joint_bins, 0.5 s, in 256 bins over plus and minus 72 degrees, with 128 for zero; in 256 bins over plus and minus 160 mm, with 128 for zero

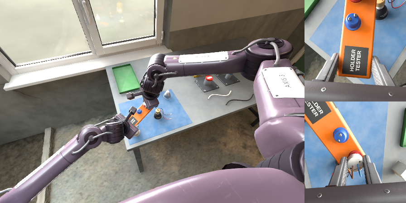R joints 90 41 -104 101 -63 -19 53, 543 -152 171, 34 5 -94, 94 6 34, 27. L joints 35 26 -65 103 -33 -54 -137, 489 -54 122, 52 -36 -77, -80 -50 -31, 55. Torso joints 763. Base. Camera 128 -28 726, 59 -22 -78, -35 -94 0

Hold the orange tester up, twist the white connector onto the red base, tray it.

128 128 128 127 129 128 128 0 128 128 128 128 128 128 128 106 128 128 128 128
